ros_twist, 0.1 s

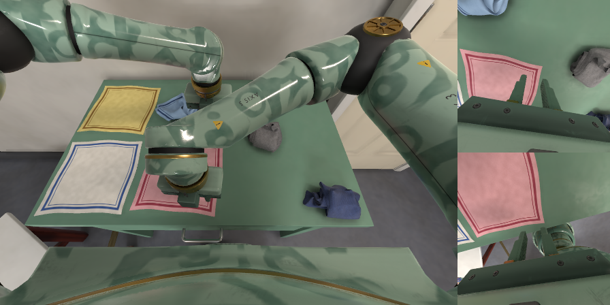R 271 68 897, 0 0 -100, -8 -100 0, 28. L 495 49 897, -1 -1 -100, -8 -100 1, 30. Base. Head 0 60. Camera 154 0 1303, 50 0 -87, 0 -100 0

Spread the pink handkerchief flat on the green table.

right_twist: {linear: {x: 0.000, y: 0.000, z: 0.000}, angular: {x: 0.00, y: 0.00, z: 0.00}}
right_gripper: {position: 0.028}
left_twist: {linear: {x: 0.000, y: 0.000, z: 0.000}, angular: {x: 0.00, y: 0.00, z: 0.00}}
left_gripper: {position: 0.030}
cmd_vel: {linear: {x: -0.007, y: 0.219}, angular: {z: 0.00}}
head: {pan: 0.00, tilt: 0.00}
